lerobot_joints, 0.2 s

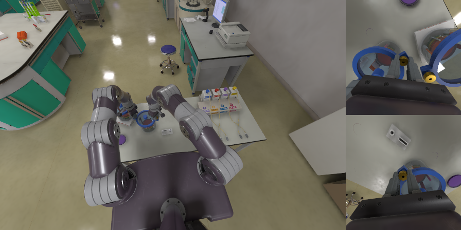R joints -27 69 10 65 0 36 -19, 510 39 163, 0 0 -100, -72 69 0, 23. L joints 2 64 17 65 0 33 -59, 551 210 163, 1 0 -100, 84 55 1, 23. Torso joints 958. Base. Camera 13 -10 970, 52 -9 -85, -16 -99 0
{"right_j1.pos": -26.9, "right_j2.pos": 68.7, "right_j3.pos": 10.3, "right_j4.pos": 64.6, "right_j5.pos": 0.0, "right_j6.pos": 35.9, "right_j7.pos": -19.3, "right_grip.pos": 24, "left_j1.pos": 2.3, "left_j2.pos": 63.9, "left_j3.pos": 16.8, "left_j4.pos": 65.2, "left_j5.pos": -0.4, "left_j6.pos": 33.3, "left_j7.pos": -58.7, "left_grip.pos": 24, "t1.pos": 958.0, "forward.pos": 0.0, "left.pos": 0.0, "turn_left.pos": 0.0}

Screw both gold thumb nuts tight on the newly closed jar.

{"right_j1.pos": -27.0, "right_j2.pos": 68.6, "right_j3.pos": 10.5, "right_j4.pos": 64.3, "right_j5.pos": -0.3, "right_j6.pos": 36.2, "right_j7.pos": 10.1, "right_grip.pos": 22, "left_j1.pos": 2.2, "left_j2.pos": 63.9, "left_j3.pos": 16.8, "left_j4.pos": 65.1, "left_j5.pos": -0.9, "left_j6.pos": 33.6, "left_j7.pos": -87.2, "left_grip.pos": 22, "t1.pos": 958.0, "forward.pos": 0.0, "left.pos": 0.1, "turn_left.pos": 0.0}
